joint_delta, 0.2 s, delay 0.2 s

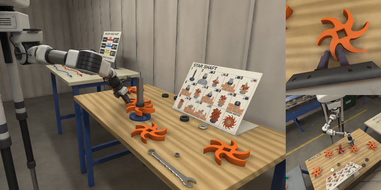R joints 48 88 -112 121 -135 56 67, 734 118 18, 50 20 -84, 38 -92 1, 29. Torso joints 629. Base. Camera 471 -1142 446, 26 92 -29, 96 -28 0

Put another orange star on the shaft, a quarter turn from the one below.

R500499500500500500500471 B500500500
